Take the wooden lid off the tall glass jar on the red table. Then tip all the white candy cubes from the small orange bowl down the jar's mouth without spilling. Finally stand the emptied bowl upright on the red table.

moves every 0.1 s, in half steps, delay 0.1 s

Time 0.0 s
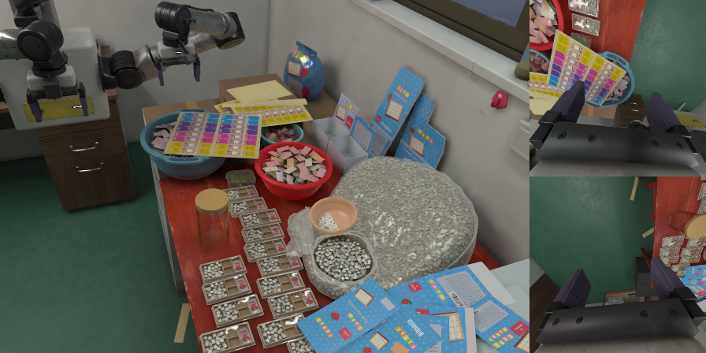C538 R383631471500600500594500534094e303600476 L442636535500600500406500466094e473621604

hold
B500504502
B500515508
B500530516
B501544524
B502554529
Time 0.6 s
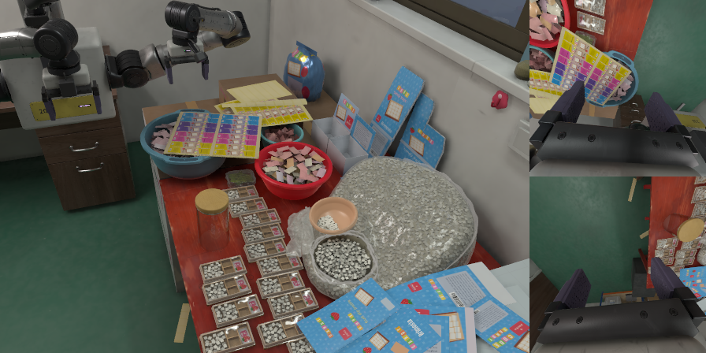C538 R398631477500600500592500538094e318600479 L454637544500600500408500462094e482621614

B502559531
B503559531
B505554529
B506545524
B505532517
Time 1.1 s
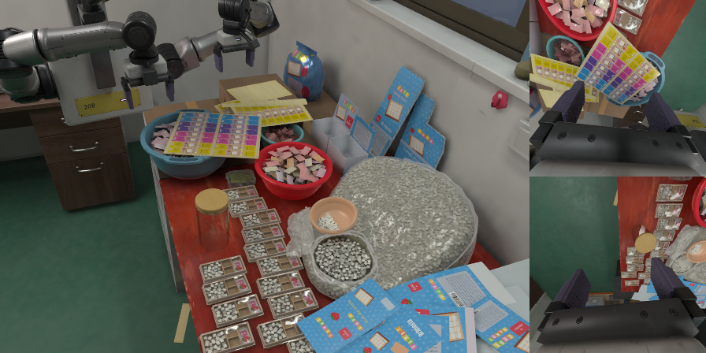C538 R438631494500600500588500548094e357600488 L487636567500600500412500452094e506622640

B502517509
hold
hold
hold
hold
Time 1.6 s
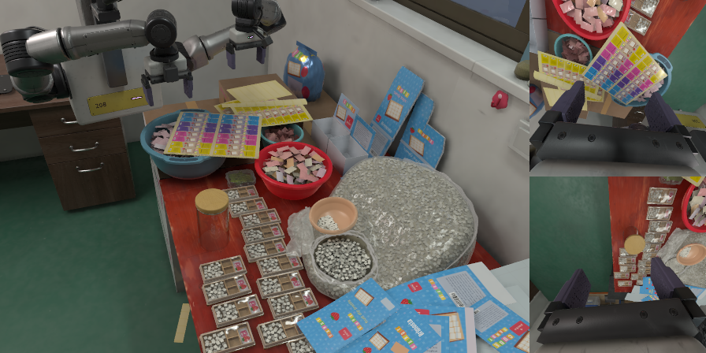C538 R442631496500600500587500549094e363600489 L490636570500600500413500451094e509621643

hold
hold
hold
hold
hold
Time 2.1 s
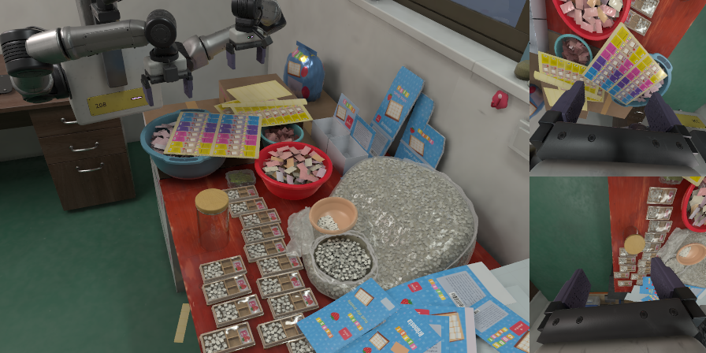C538 R443631497500600500587500549094e363600489 L490636570500600500413500451094e509621643

R499512498506504498500 L499506492500506500500
R499526492512510497500 L497516477500512500500e505500482
R498548481524518494500 L494530457500522500500e510498467
R498566475535524491500 L492542440500532500500
R497582468543530488500 L490552426500538500500
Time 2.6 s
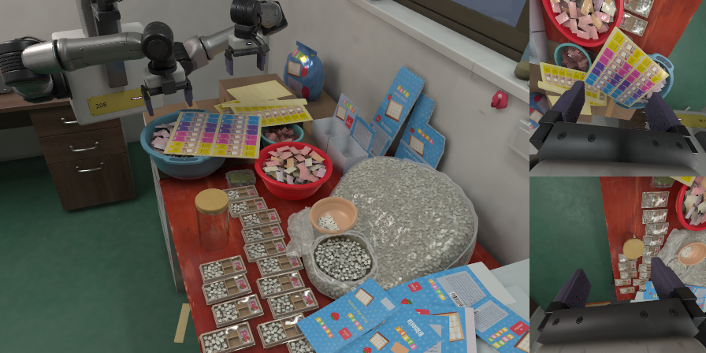C538 R443641493505599516592489537094e359609482 L489642562500600500406500465094e511620637

R497592468547534488500 L488558418500542500500
R498594466549534487500e458592444 L489560413500546500500
R499594463549534487500e455592452 L490560413498546501500
R499592463547536488500 L491560414498546501500
R499592463547536488500 L489560415498546501500
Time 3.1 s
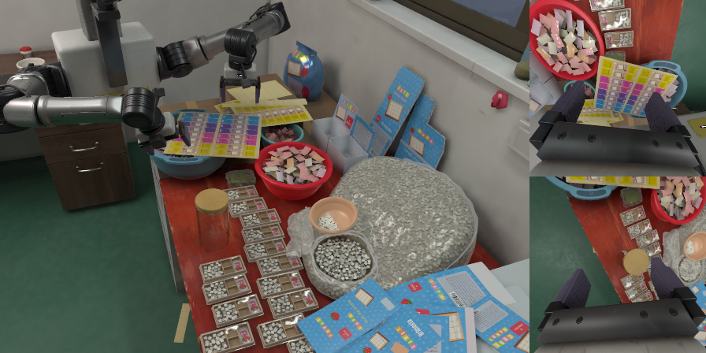C538 R442665484527581552595470497094e348633468 L486658539500600501400500505094e512616617

R499592463548534486500 L489560413499546498500e495496413
R500592461548534486500 L489560413499546498500e492500412
R500590459549536487500 L489560413498546501500e491510410
R500588461549536487500 L490558413498544501500
R504588463546536486500 L490560413500544500500
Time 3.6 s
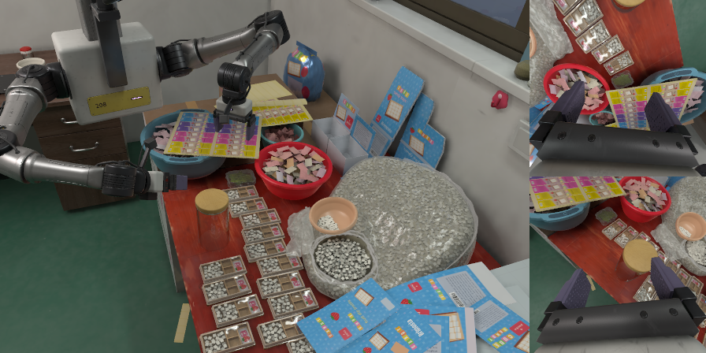C538 R442690474555548568583471453094e338663464 L483674516500600501411499546094e510618593

R511584469546536486500 L489560415499546498500
R524576481549534487500 L489560415497546499500
R541568495549534487500 L491558414498544501500e475532417
R555554511545532487500 L494554420500542500500e471528423
R559540520536528489500 L494546431499536498500
